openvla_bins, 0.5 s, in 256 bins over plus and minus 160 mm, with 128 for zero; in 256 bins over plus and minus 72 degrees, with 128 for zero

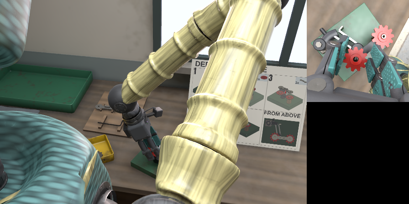R 1 155 1096, 39 72 58, 4 62 -79, 45. Camera 897, -1 -78 -62

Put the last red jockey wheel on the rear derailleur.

128 134 133 128 128 128 80
